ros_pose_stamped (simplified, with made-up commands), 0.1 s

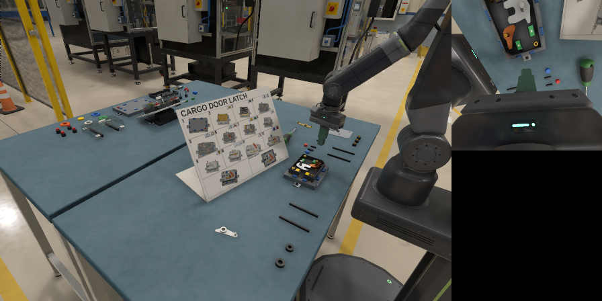R 349 -2 98, 0 1 -100, 98 -19 0, 0. Base. Camera 141 887 553, 51 -69 -52, -80 -60 2
pose: {position: {x: 0.3486, y: -0.0018, z: 0.0980}, orientation: {x: -0.772, y: -0.636, z: -0.003, w: 0.004}}
gripper: {position: 0.0000}
base: {forward: 0.0000, left: 0.0000, turn_left: 0.000}

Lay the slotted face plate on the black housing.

pose: {position: {x: 0.3561, y: -0.0606, z: 0.0968}, orientation: {x: -0.838, y: -0.545, z: 0.001, w: 0.002}}
gripper: {position: 0.0150}
base: {forward: 0.0001, left: -0.0001, turn_left: 0.000}
